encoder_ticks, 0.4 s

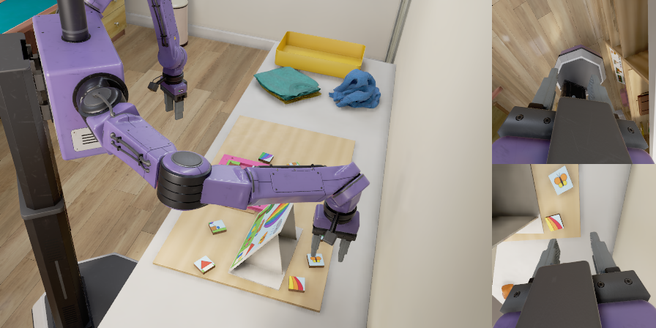R joints 109 78 61 74 -54 -97 -32, 480 -584 945, -1 0 -100, 83 -55 -1, 52. L joints 141 7 8 133 -47 -16 70, 354 216 867, 0 0 -100, 26 -97 0, 51. Torso joints 776. Base. Camera -46 -1173 1781, 35 70 -62, 91 -40 7
3284,2937,2742,2893,1439,940,1682,52,3652,2129,2138,3559,1516,1870,2848,51,776,0,0,2048

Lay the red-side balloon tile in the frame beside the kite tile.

3211,3006,2670,3025,1317,1147,1622,52,3651,2130,2138,3557,1517,1868,2848,51,776,0,0,2048
